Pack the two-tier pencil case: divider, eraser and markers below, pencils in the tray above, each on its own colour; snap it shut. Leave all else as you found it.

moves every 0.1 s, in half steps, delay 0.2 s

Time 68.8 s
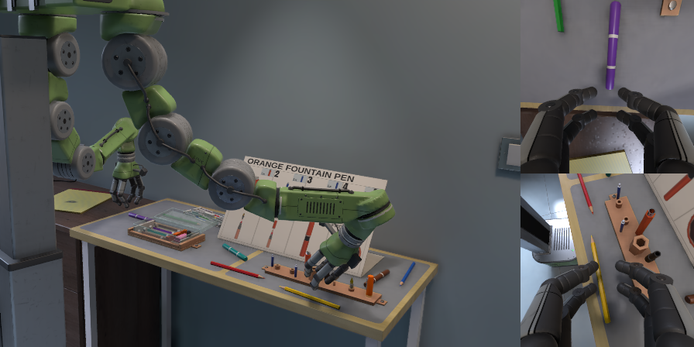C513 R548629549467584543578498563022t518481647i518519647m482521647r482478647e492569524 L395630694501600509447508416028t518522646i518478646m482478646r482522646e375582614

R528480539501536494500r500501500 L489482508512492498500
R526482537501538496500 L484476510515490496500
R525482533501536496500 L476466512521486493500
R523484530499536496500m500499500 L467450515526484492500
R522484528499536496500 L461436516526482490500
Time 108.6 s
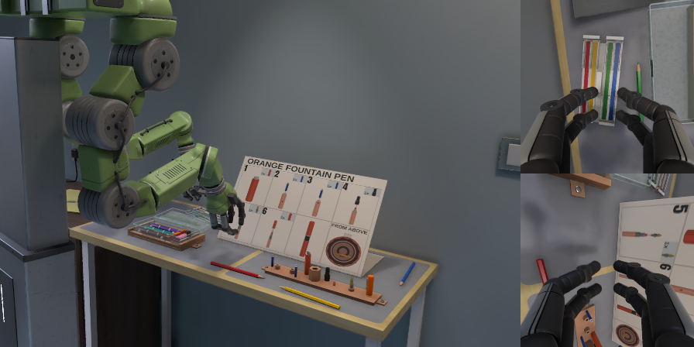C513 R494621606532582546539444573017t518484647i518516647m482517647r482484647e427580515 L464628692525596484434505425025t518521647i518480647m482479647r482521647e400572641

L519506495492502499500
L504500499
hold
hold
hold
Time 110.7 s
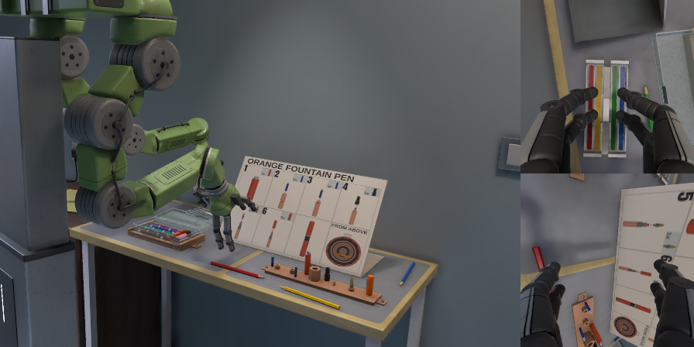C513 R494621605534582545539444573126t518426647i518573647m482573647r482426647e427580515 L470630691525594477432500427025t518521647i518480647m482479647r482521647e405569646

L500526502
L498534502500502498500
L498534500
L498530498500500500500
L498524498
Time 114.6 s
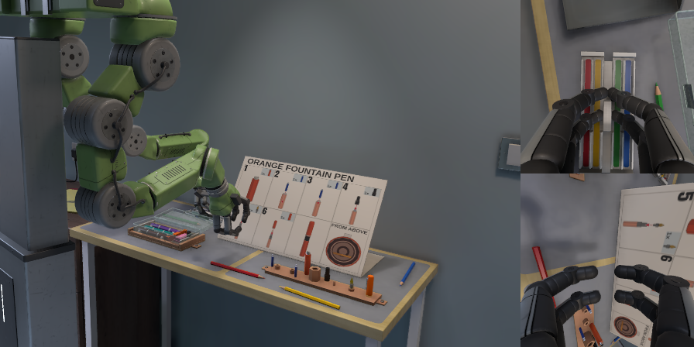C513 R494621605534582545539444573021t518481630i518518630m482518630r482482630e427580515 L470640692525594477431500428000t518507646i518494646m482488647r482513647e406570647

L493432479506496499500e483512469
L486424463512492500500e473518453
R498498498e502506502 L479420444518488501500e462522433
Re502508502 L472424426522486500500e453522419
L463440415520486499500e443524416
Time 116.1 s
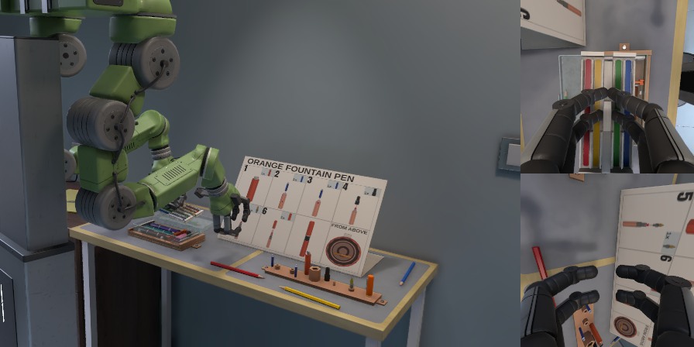C513 R494621605534582546539444573021t518481631i518519630m482519630r482481630e428581516 L441620640526596496445511417000t518507646i518494646m482488647r482513647e362579598

L474518461484498497500
L487510480
L497504493496500501500
hold
hold
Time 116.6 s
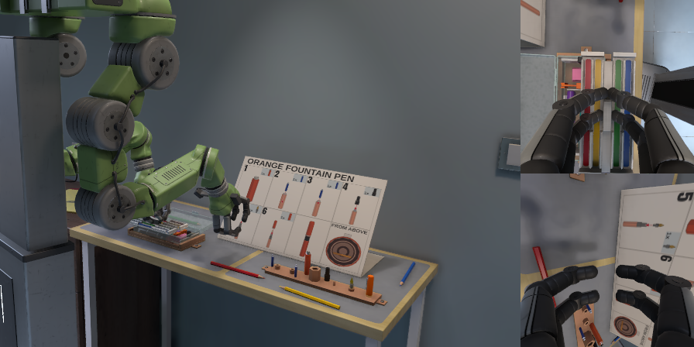C513 R494621605534582546539444573021t518481631i518519630m482519630r482481630e428581516 L434626628529594483446501416000t518507646i518494646m482488647r482513647e356578593

hold
L508502515
L519504532
L527504543
L529506545502500498500
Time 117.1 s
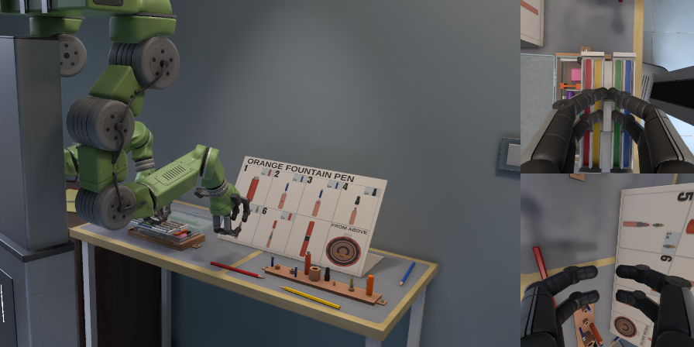C513 R494621605534582546539444573021t518481631i518519630m482519630r482481630e428581516 L435626631529594482446500416000t518507646i518494646m482488647r482513647e359579595

L522512536
L513516522
L505510509
hold
L498500498500500500500
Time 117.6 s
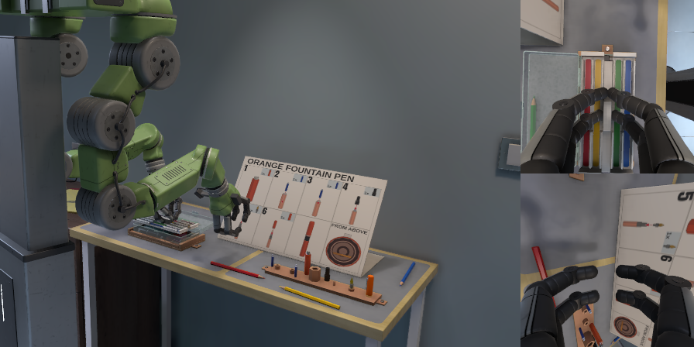C513 R495621605534582545539444573021t518481631i518519630m482519630r482481630e428581516 L441629640529594482446501416000t518507646i518494646m482488647r482513647e366581600

hold
L500500500
L500506500
L500514498
L500518498
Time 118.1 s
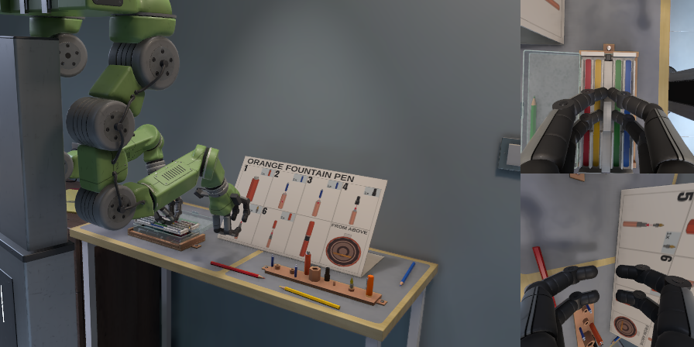C513 R494621605534582545539444573021t518481631i518519630m482519630r482481630e428581516 L441629640529594482446501416000t518507646i518494646m482488647r482513647e366581600

L500518500
L498514500
hold
hold
L500502500m500506498
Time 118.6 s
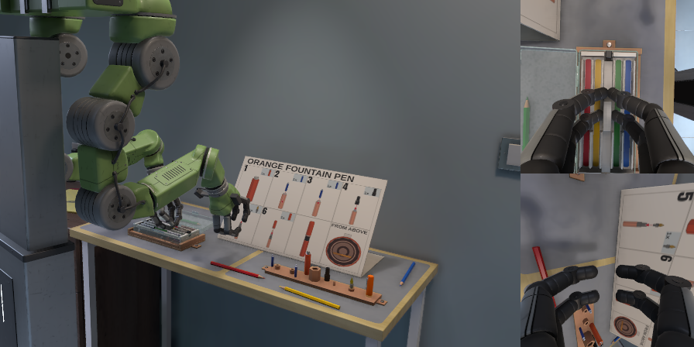C513 R494621605534582545539444573021t518481631i518519630m482519630r482481630e428581516 L441633640529594482446501416000t518507646i518494646m482488647r482513646e366582600

Lt500502500i500499500m500503499r500497499
Lt500508501i500493501m500497500r500502500
Lt500510501i500489501m500494500r500505500
Lm500494500r500505500
Lt500504500m500494500r500506500
Lm500495501r500505501
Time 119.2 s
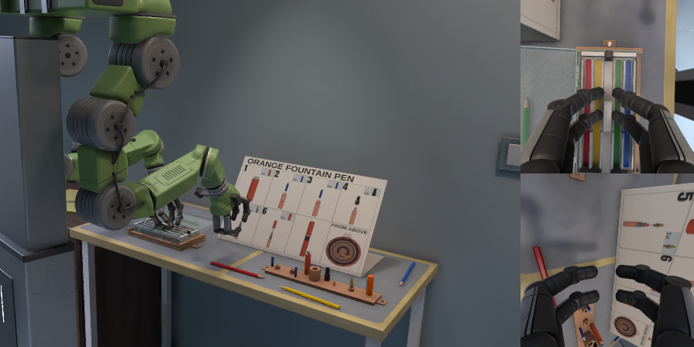C513 R494621605534582545539444573021t518481631i518519630m482519630r482481630e428581516 L441634640529594482446501416016t518516647i518485646m482485646r482515646e366582600

Lm500495501r500504501
Lr500504501
hold
Lr500503501
hold
Lm500499501
R504498499 L498496500r500502502
R519492495494502497500 L500476502
R540484492487506496500 L500456512504500503500m500501500r500500501
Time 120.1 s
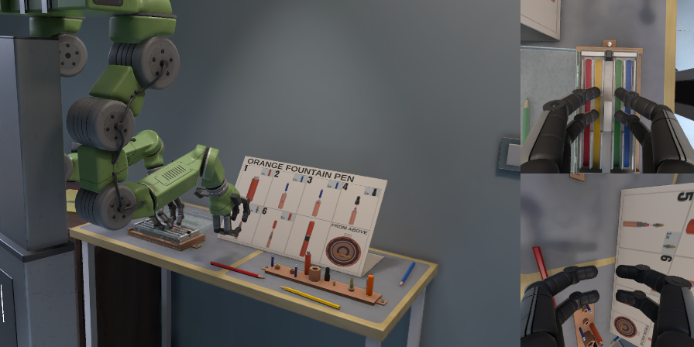C513 R494621605534582545539444573021t518481631i518519630m482519630r482481630e428581516 L441633640529594482446501416019t518518647i518482647m482480647r482519646e366582600

R563476488479512494500 L499456540513500506500m500502499r500498499
R580472481475514492500 L495470570520498511500r500497499
R587470474473514490500 L491488590526496512500
R585472463475514492500 L484500599530494513500m500501500
R570480443482510497500 L466502596529490509500
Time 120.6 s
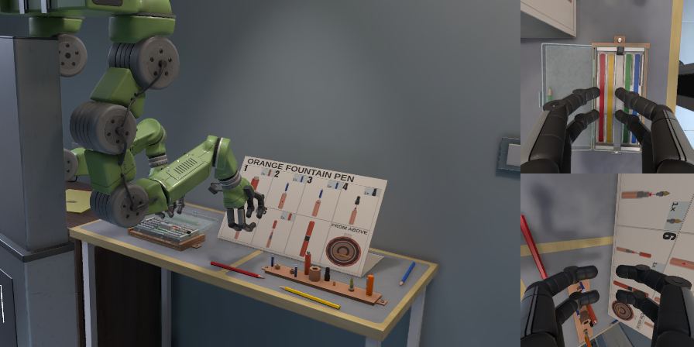C513 R510616601541586529542454578021t518481631i518519630m482519630r482481630e436583529 L440625651524597493447507416019t518518647i518482647m482481646r482519647e371580604

R552488430492504501500 L449498589528484505500
R529494436500500502500e497496504 L432492578524480500500e490514486
R512498451502500502500e490504500 L423490570521478495500e492508489
R504502464504500503500 L422490570517478495500
R507502469503500505500 L423490574514478498500
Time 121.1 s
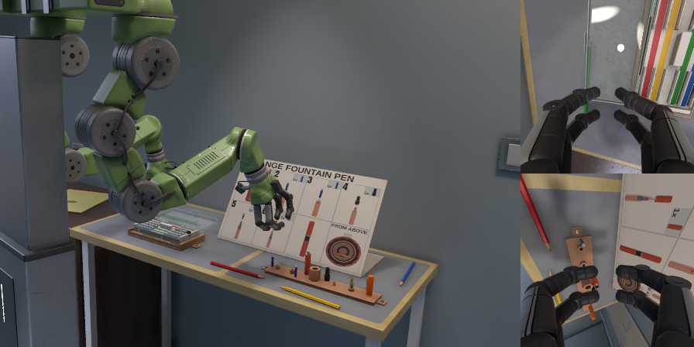C513 R525613586543588518546461580021t518481631i518519630m482519630r482481630e438582533 L428624676518597518457524413019t518518647i518482647m482482646r482518647e372583604

R512508453503498509500 L426490579510476502500
R519514436502498511500 L430492580504476503500
R529524422501500516500 L432492578501478504500
R538534415497500520500 L440492571499482506500
R546542416490502523500 L455492553499486506500
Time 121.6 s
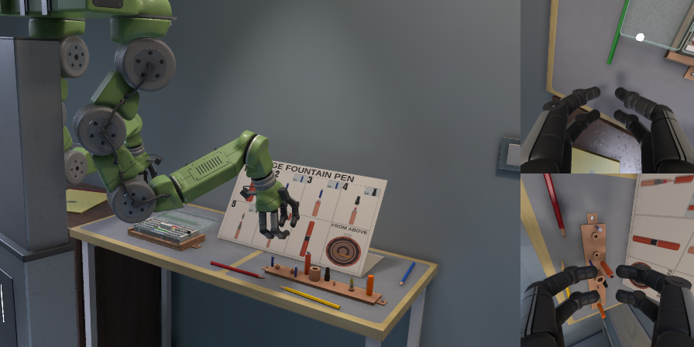C513 R528615573536591522548462579021t518481631i518519630m482519630r482481630e438582536 L408622697514595529476531408019t518518647i518482647m482482646r482518647e375583610

R551548423486504524500e543496509 L470494536501490504500e507504532
R553550426484506526500 L485496516
R552550428481506527500 L495498503
R552548432482504523500 L498500498500500502500
R545544438485504520500
